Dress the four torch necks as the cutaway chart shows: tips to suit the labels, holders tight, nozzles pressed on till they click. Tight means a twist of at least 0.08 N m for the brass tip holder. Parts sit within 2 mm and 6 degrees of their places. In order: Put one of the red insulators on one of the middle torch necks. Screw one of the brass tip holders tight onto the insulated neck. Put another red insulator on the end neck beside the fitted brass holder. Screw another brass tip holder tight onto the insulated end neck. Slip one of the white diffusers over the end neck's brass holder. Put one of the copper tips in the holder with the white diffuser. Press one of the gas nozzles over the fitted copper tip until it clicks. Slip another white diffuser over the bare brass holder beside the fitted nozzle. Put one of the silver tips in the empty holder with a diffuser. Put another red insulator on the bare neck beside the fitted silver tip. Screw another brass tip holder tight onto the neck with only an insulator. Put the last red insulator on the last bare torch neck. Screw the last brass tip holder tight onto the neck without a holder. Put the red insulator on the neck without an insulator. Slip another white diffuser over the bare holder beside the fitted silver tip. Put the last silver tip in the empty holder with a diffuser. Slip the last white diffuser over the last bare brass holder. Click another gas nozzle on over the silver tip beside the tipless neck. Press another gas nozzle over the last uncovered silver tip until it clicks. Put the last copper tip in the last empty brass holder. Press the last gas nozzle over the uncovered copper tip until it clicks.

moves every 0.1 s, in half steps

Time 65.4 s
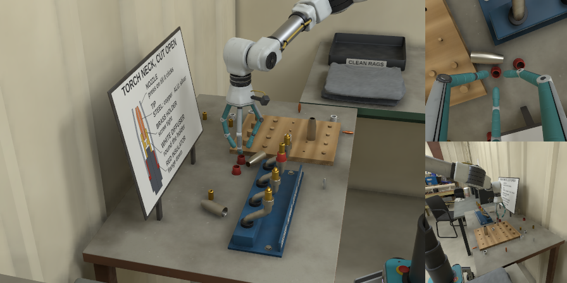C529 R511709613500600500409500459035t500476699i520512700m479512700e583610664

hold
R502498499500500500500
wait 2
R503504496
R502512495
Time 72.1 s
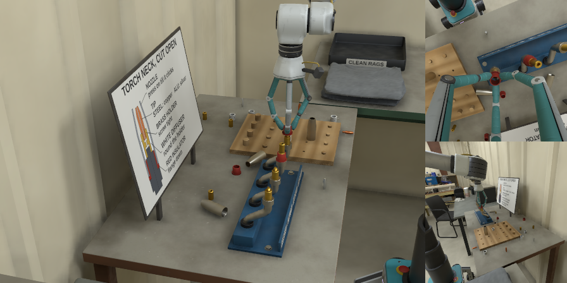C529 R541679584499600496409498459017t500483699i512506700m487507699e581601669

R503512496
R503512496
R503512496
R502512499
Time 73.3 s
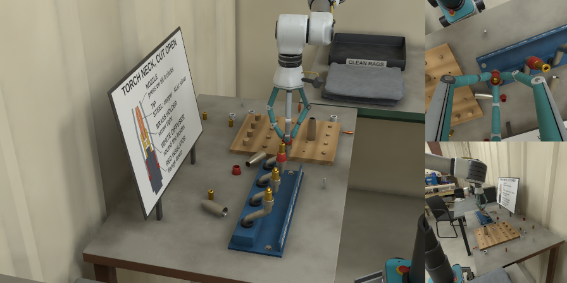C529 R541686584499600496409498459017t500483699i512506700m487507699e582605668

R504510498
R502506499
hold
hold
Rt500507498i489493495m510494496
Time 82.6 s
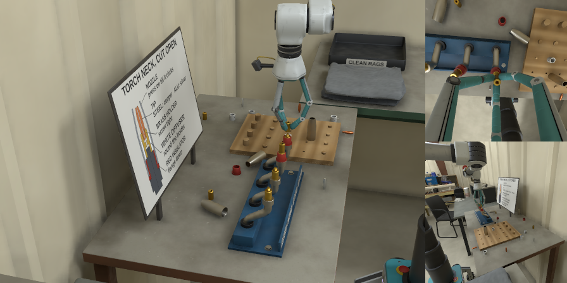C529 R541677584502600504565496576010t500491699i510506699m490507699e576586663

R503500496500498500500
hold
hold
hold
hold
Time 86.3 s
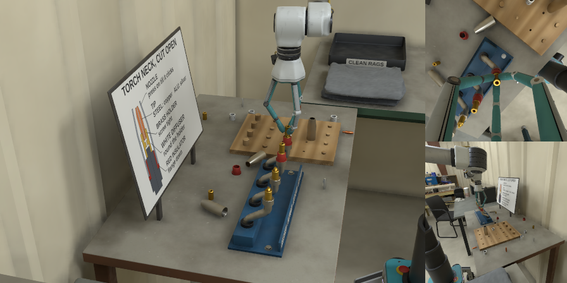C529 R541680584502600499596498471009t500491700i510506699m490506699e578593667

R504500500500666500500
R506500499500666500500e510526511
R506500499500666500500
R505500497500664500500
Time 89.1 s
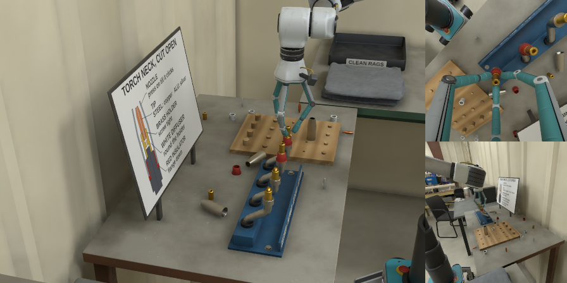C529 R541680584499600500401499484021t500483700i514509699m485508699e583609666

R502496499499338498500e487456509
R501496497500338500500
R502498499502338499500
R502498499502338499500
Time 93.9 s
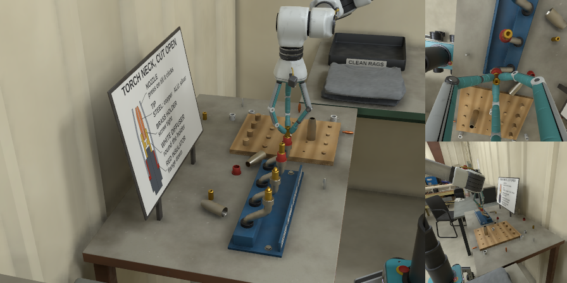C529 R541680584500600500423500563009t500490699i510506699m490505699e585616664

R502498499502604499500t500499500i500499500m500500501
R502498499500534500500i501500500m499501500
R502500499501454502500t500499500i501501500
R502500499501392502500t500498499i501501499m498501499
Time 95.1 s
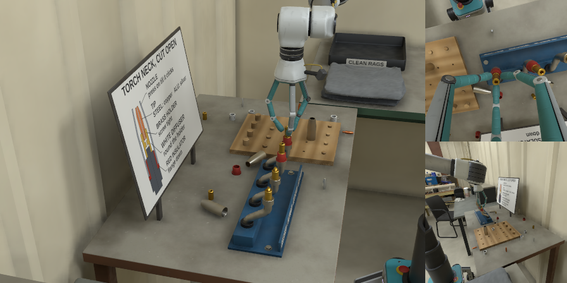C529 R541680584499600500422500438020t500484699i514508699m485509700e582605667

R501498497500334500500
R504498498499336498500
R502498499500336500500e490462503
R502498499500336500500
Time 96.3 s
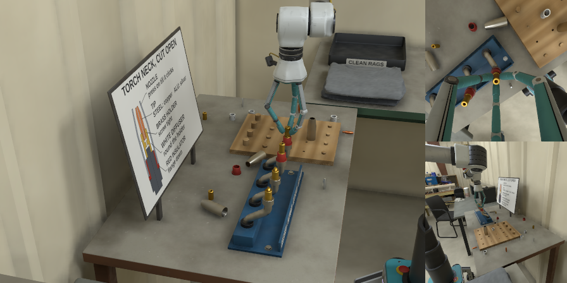C529 R541680584500600500598500521013t500487700i512507699m489506700e578590666

R502498499500408500500t500501499i496498500m505497499e497484499
Rt500505498i497497499m505498498
Rt500509497i493494497m510495496
Rt500513496i488491494m515493494
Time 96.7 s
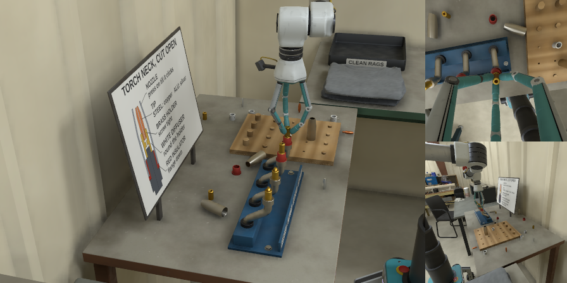C529 R541680584500600500582500557011t500488700i510507700m490505700e577588666

hold
hold
R502498499501550502500t500511496i489490495
R502498499501600502500
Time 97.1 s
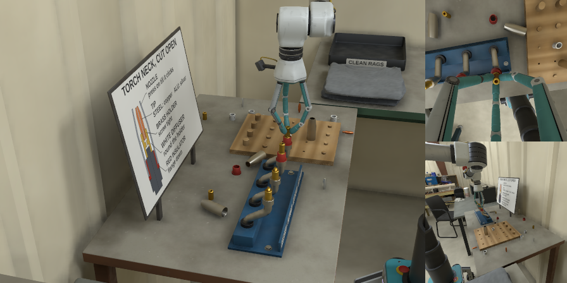C529 R541680584500600500584500554009t500489699i510507699m491505700e577588666

R502500499500640500500
R502500499500656500500e505522506
R502500499500662500500
R502500499500664500500
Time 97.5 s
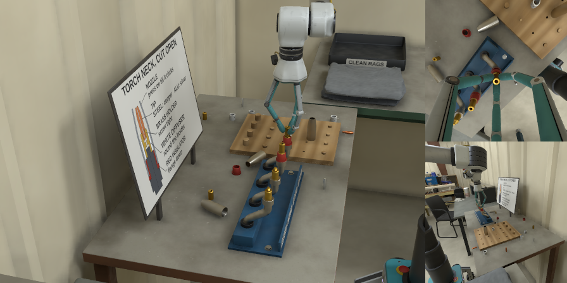C529 R541680584500600500598500479009t500489699i510506699m491506700e578592667

R504500498500664500500
R504500498500666500500
R504500498502666499500i488492494m513491494e508532498
R504500498502666499500
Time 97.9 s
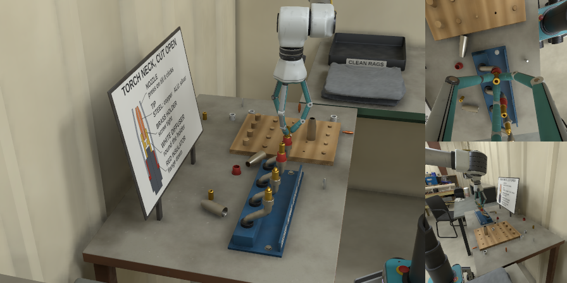C529 R541680584499600500545500411009t500489699i510506699m491506699e579597667

R504500498500664500500
R504500498500664500500e509532500
R504500498500666500500
R503500496500666500500
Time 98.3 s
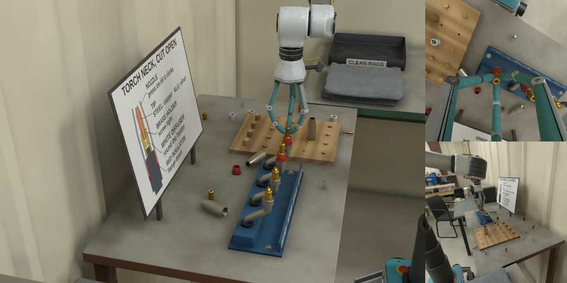C529 R541680584500600500459500409009t500490699i510506699m491506699e581602667

R504500496500666500500i487491495m512490494
R504498496500666500500e513540496
R503500496500666500500
R502500495500664500500
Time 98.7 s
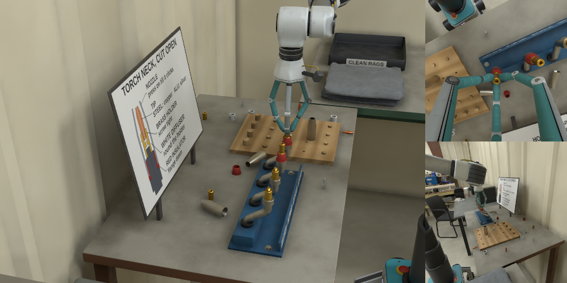C529 R541680584500600500403500476009t500490699i510507699m491506699e583608666

R502500495500664500500e515544490
R502500495501664502500
R503498496501666502500
R501498497501658502500t500508498i490494496m509492496e518546487
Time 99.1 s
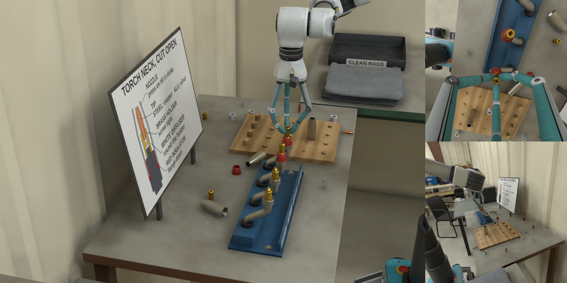C529 R541680584500600500420500560009t500489699i510506699m491506699e585615664

R501500497500624500500t500503499i497498499m503497499
Rt500499500i501500500m499500500
R501500497500494500500t500499500i501500500m499501500
R501500497501422502500t500498500i501501500m499501500
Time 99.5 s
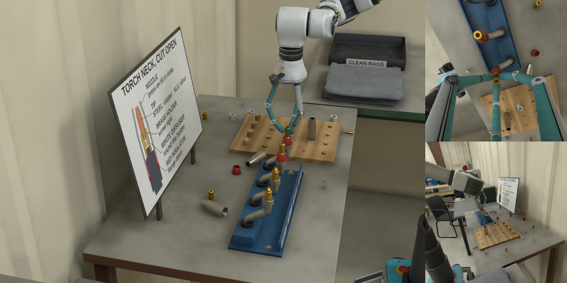C529 R541680584500600500458500591013t500488699i512507699m490507700e587620663

R501498497501372502500t500498500i502501500m498501500e483456515
R501498497500348500500t500498500i502501500m498501500
R501496497500338500500
R501498497500336500500t500498500m498501500
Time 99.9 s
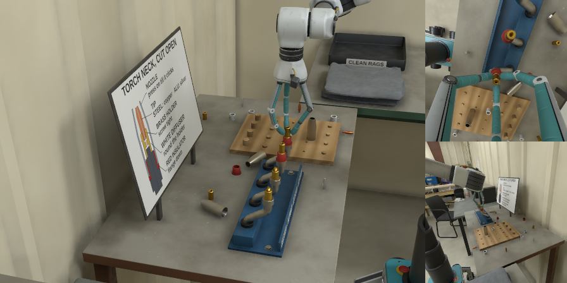C529 R541680584500600500408500539018t500485699i514508699m487508700e584613665

R502498499500336500500e484452513
R502498499500336500500m499500500
R502498499500334500500
R501498497500334500500
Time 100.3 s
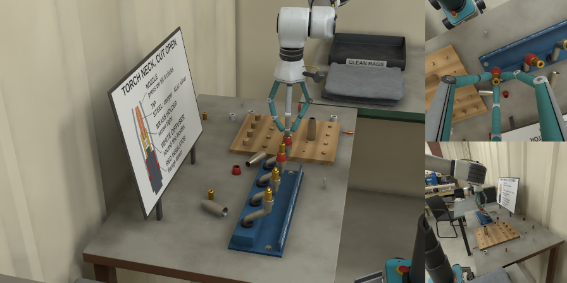C529 R541680584499600500412500453020t500484699i514509699m486509700e582606666

R503498496500334500500
R501498497500336500500e488458504
R504498498502336499500
R502498499502336499500
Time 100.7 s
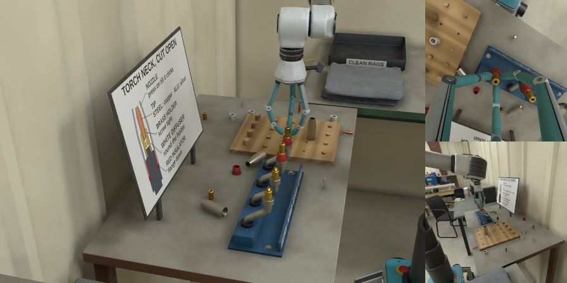C529 R541680584500600500482500402020t500484699i514509699m486508700e580600667

R501498497500334500500
R501498497500334500500
R501498497500334500500
R504498498500334500500e493468499
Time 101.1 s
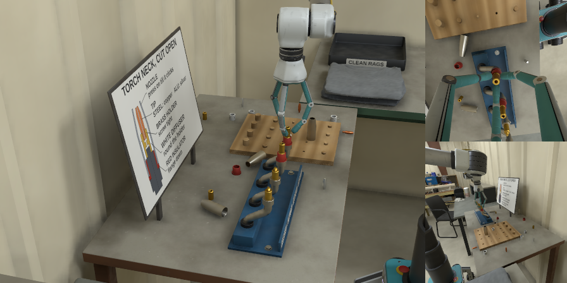C529 R541680584500600500565500424020t500484699i514509699m486508700e579595667

R503498496500334500500
R501496497500336500500t500503500i498499500m503498500
R501498497500336500500t500505500i497497500m505497500
R501498497500344500500t500505500i497497500m505497500
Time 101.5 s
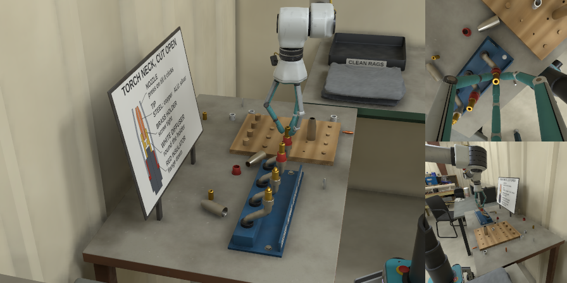C529 R541680584500600500600500503014t500486700i512507699m489507700e578590666

R502498499500384500500t500505500i496498500m505497500e496478502
R504498498500432500500t500502499i498499499m504498498
Rt500506497i493495497m509496496
Rt500510496i488492495m515494494
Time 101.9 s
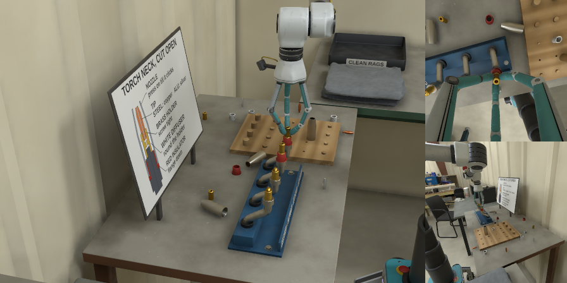C529 R541680584500600500586500551011t500488699i511507699m490505700e577588666

Rt500511496i487491495m515494494
hold
R502498499500508500500
R502498499500550500500i488491495
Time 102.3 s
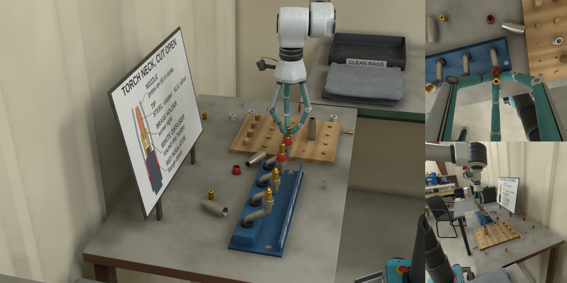C529 R541680584500600500586500551010t500489699i510506699m490504699e577588666

R502498499500598500500
R502498499500636500500
R502498499502654499500
R502500499502662499500i486494495e505522502
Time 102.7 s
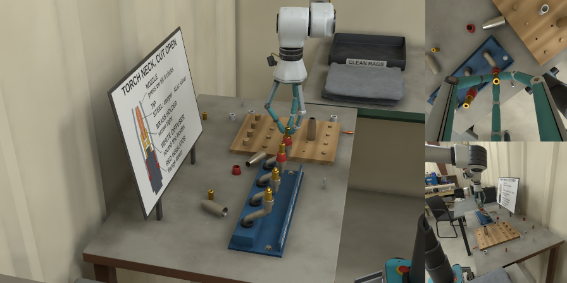C529 R541680584500600500600500493010t500489699i511504699m491505699e578591667

R502500499502664499500
R504498498501664502500
R504498498500664500500
R504500498500666500500i485495495
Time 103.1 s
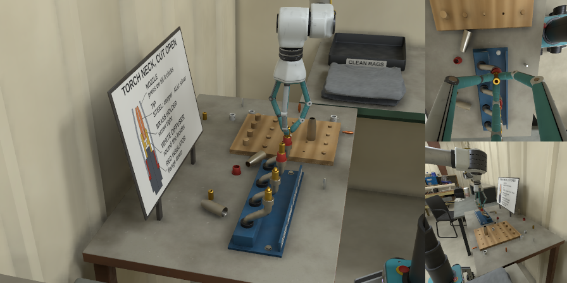C529 R541680584500600500558500419009t500489699i511504699m491505699e579595667

R504500498500666500500
R504500498500666500500e508534498
R503500496500666500500
R504500496500664500500
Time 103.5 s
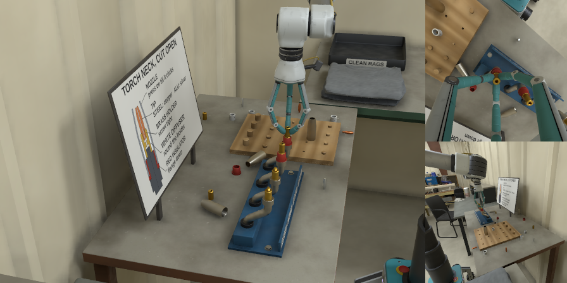C529 R541680584500600500473500404009t500489699i511505699m491505699e580600667

R503498496500664500500
R503498496500664500500e511538495
R503498496500666500500
R502500495500666500500
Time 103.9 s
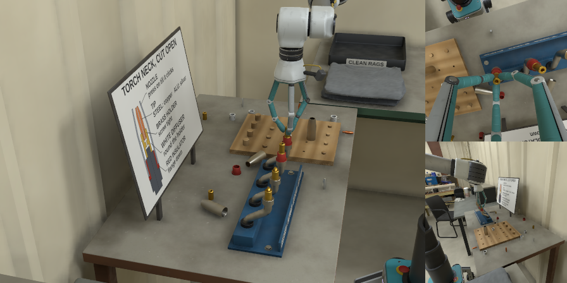C529 R541680584500600500408500461009t500489699i511505699m491505699e582607666

R502500495500666500500t500509497i485495494e513540491
R502500495500666500500
R502500495500666500500
R501498497500666500500
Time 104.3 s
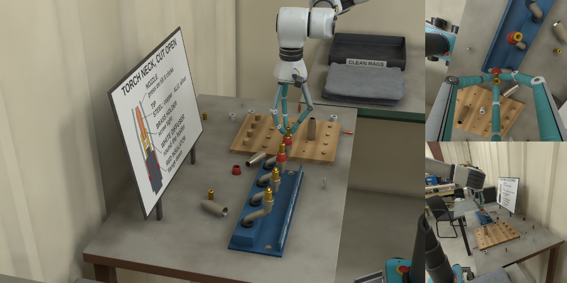C529 R541680584500600500412500547009t500490699i510506699m491505699e584613665

R501498497500658500500t500507498i489496496m511495496
R501500497501624502500t500502500i496498499m504498499e514536488
Rt500499500i501500500m499500500
R501500497501494502500t500498500m499500500
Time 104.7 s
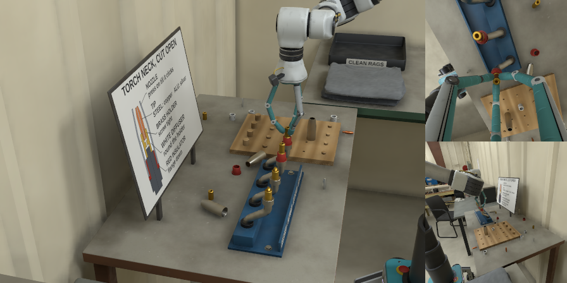C529 R541680584500600500465500594012t500489699i511506699m489506700e587620663

R501498497500420500500i501501500m499501500
R502498499500370500500t500498500i502502500m498501500
R502498499500348500500e481450516
R502498499500340500500i501500500
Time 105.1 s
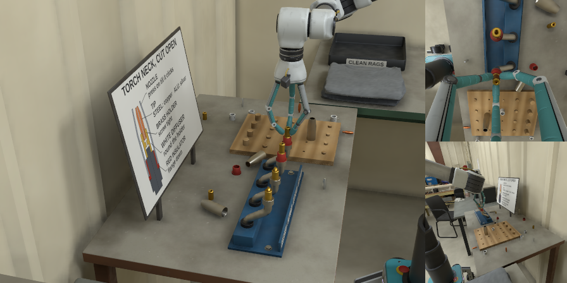C529 R541681584500600500423500563017t500486699i514508699m487507700e585615664

R501498497500336500500t500499500m499501500
R501498497500334500500t500498500i500500501
R501498497500334500500i500501500e485454510
R502498499500336500500
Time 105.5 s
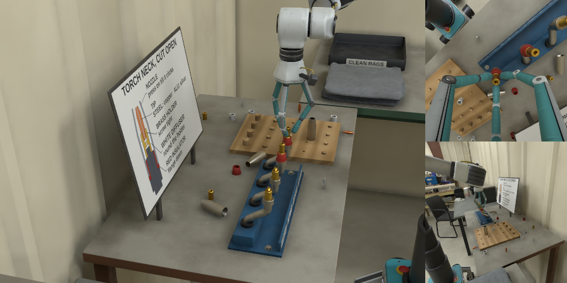C529 R541681584500600500402500480019t500484699i514508700m486508700e583608666

R502498499500336500500
R502498499500336500500
R501498497500334500500e488458504
R501498497500334500500
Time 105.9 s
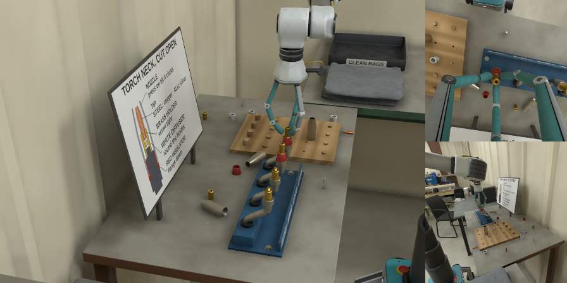C529 R541681584500600500454500411019t500484699i514508699m486508700e581602667

R501498497500334500500
R503498496500336500500
R503498496500336500500
R502498499500334500500e493468499
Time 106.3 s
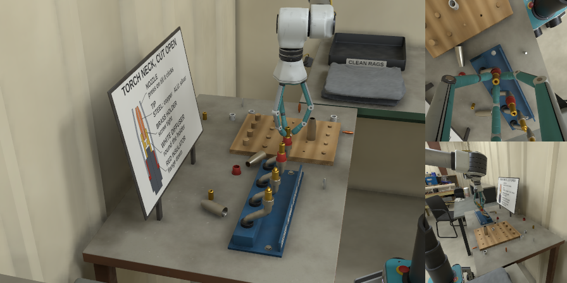C529 R541681584500600500540500408019t500484699i514508699m486508700e579596667

R502498499500334500500
R501498497501334502500
R501498497501336502500
R503498496500336500500e494472496
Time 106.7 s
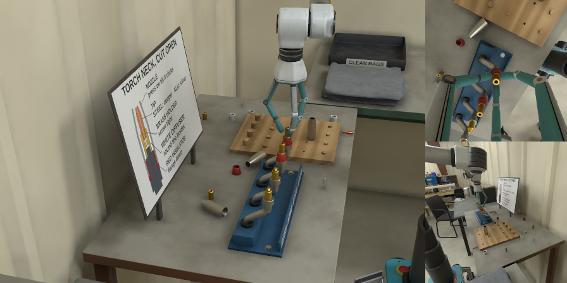C529 R541681584500600500597500474019t500484699i514508699m486508700e578592667

R501496497500334500500t500501501i499499501m503498500
R502496499500334500500t500504501i497498501m505497500
R502498499500342500500t500504500i496498500m505497499
R502498499500384500500t500506500i495497500m505497500
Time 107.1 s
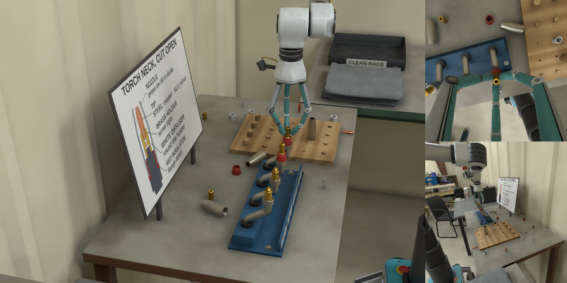C529 R541680584500600500581500559013t500487700i512507700m489506700e577588666

Rt500501499i499499499m502499499
Rt500505498i494495497m508497497
R501498497500490500500t500509496i489492495m513495494
R501498497t500512496i486490494m516493494
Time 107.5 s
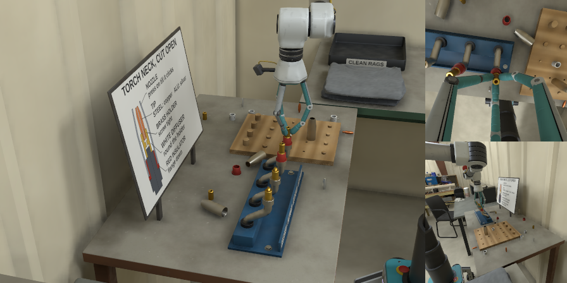C529 R541681584500600500561500579011t500488699i510507699m490504700e577587666

hold
hold
R502498499500546500500e500502500
R502498499500592500500t500509497i488491495m515494494
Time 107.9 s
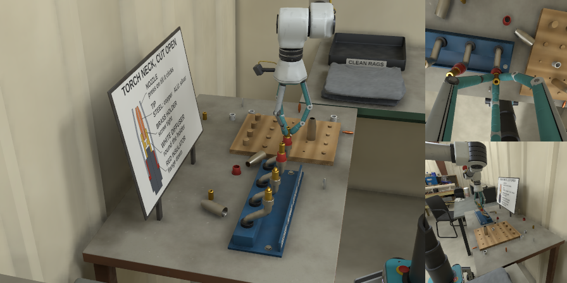C529 R541681584500600500564500577010t500489699i510507699m490505699e577587666

R502498499500630500500t500510497
R502498499501646502500i487491495m513492495
R502500499500650500500i485491494m514491494e504520503
R502500499502652499500t500512496i483490493m515490493
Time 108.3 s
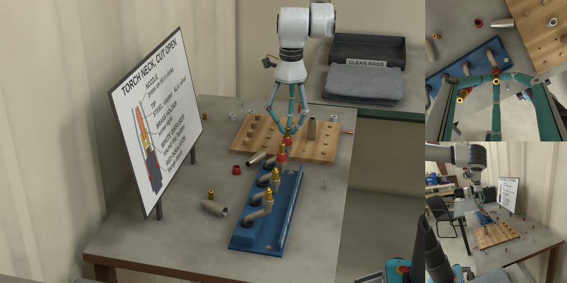C529 R541680584500600500599500515009t500489699i510506699m491506699e578590667

R502500499502654499500t500514495i482489492m517489492
R502500499502654499500t500515495i481489492m518488492
R502498499500654500500
R504500498500654500500i482488492e506526504
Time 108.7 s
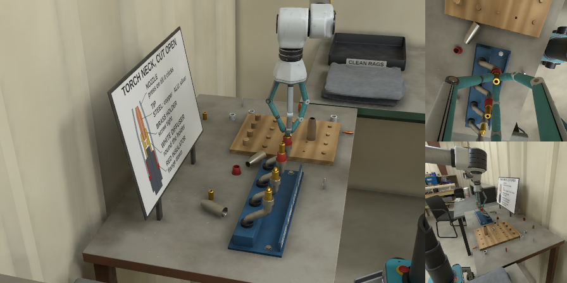C529 R541680584500600500584500446009t500489699i510506699m491505699e579594667

R504500498500654500500
R504500498500654500500
R504500498500652500500
R504500498500652500500
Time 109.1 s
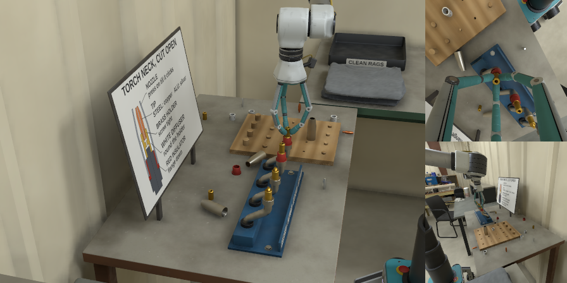C529 R541681584500600500506500400009t500489699i510506699m491505699e580598667

R503500496502652499500e509534496
R503500496502654499500
R503500496500654500500
R503500496500654500500e510532497
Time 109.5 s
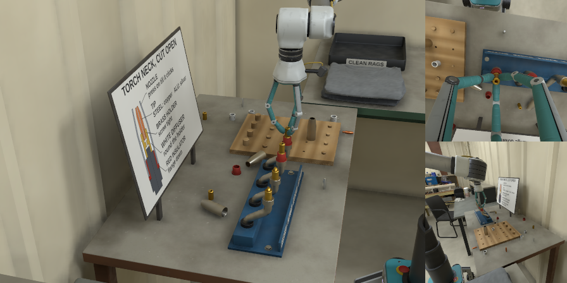C529 R541681584500600500431500428009t500489699i510506699m491505699e581604666

R503500496500654500500
R503500496500654500500
R503500496500654500500
R503500496501654502500
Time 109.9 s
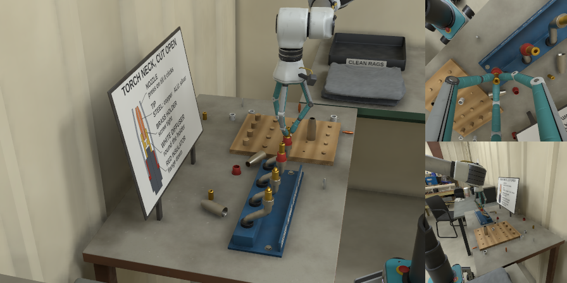C529 R541681584500600500400500503009t500489699i510506699m491505699e583609666

R503500496501652502500e515542490
R503500496501646502500t500511496i486491494m514491494
R502500495500614500500t500504499i495497498m505497498
Rt500499500i501500500m499500500
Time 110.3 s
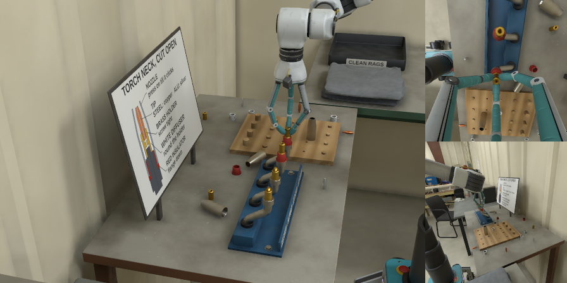C529 R541681584500600500431500572010t500489699i510507699m491506699e585616664

R500498496500492500500i501500500m499500500
R501498497500422500500t500498500i501501500m499500500e489472510
R501498497500370500500t500498500i502501500m499500500
R501498497500348500500t500502501i500499500m500499500
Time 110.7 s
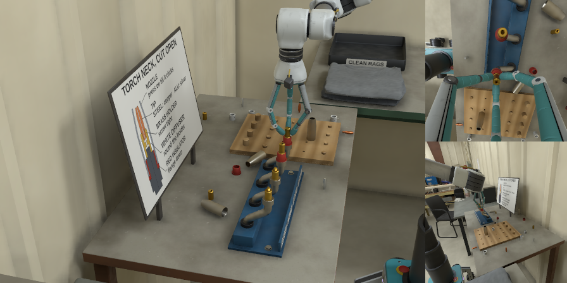C529 R541681584500600500417500555015t500487699i512508700m488506700e584614665

R501498497500338500500t500504501i500499500m501500500
R501498497500344500500t500505500e487458511
R499498498500384500500t500504498i496498498m506498498
R498498496t500509496i489494496m513493495
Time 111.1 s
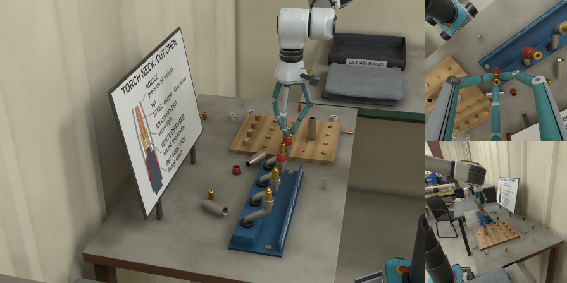C529 R541681584500600500403500477012t500489700i512507699m488506700e582607666

Rt500514494i483490493m520490492
Rt500516494i482490493m520490491
Ri484491493
Rt500515494
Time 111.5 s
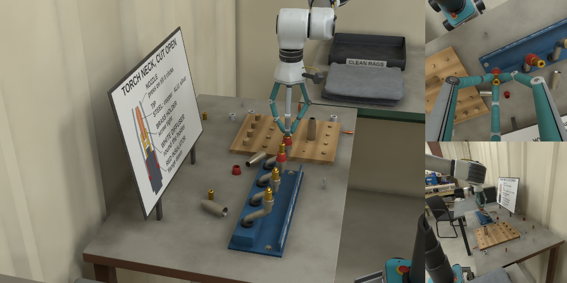C529 R541681584500600501406500465009t500489699i510505698m489505699e582606666

hold
hold
R498496496498526501500
R498496496498552501500
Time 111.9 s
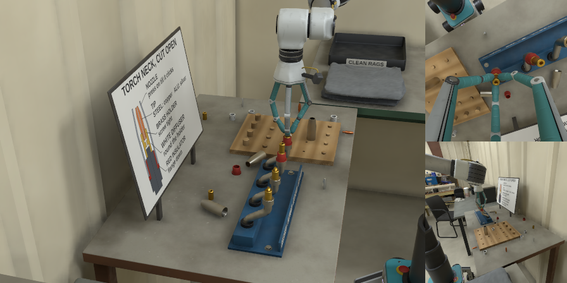C529 R541681584500600500405500470009t500489699i510505698m489505699e582607666

R498496496500572500500
R498496496500580500500e505516497
R498496496501584502500i482494493
R499496498501586502500
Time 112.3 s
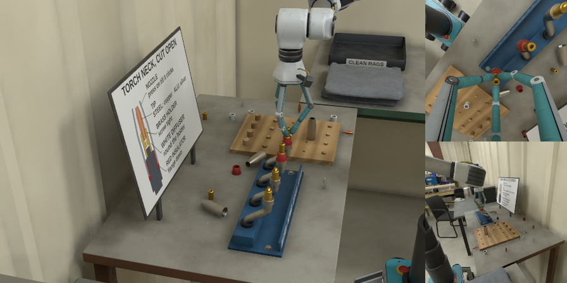C529 R541681584500600500401500511009t500489699i510504698m490505699e583609665

R499496498501586502500
R497496499500586500500
R497496499500586500500m518489492
R498496501501582502500e508520498
